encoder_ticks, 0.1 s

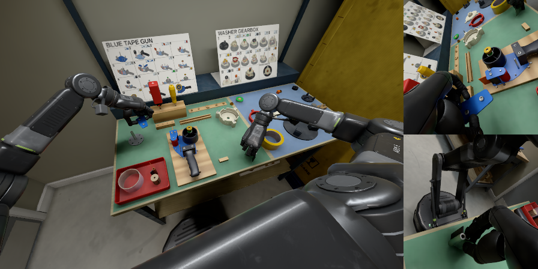R joints 34 75 -48 103 111 -90 -106, 285 -361 46, 0 0 -100, -60 80 0, 0, tips 15 41 124, 24 54 125, 7 54 125, -10 41 66, -21 39 59. L joints 73 25 -64 75 91 -72 -36, 537 47 156, 0 0 -100, -19 98 0, 18, tips 18 -24 106, 17 -68 108, 6 -45 65, -10 -42 58, -22 -41 53. Torso joints 351. Base. Head -22 51. Camera 67 -31 577, 58 -24 -78, -38 -93 0
2440,2905,1503,3216,3309,1027,838,0,15,41,124,24,54,125,7,54,125,-10,41,66,-21,39,59,2883,2337,1316,2906,3084,1227,1642,18,18,-24,106,17,-68,108,6,-45,65,-10,-42,58,-22,-41,53,351,0,0,2048,1795,2625

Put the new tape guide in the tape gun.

2440,2904,1503,3216,3309,1027,838,0,17,57,117,22,46,122,5,48,121,-10,41,63,-21,39,57,2883,2337,1316,2907,3084,1227,1642,14,17,-26,105,18,-63,106,6,-45,65,-10,-43,58,-21,-41,53,351,0,0,2048,1796,2625
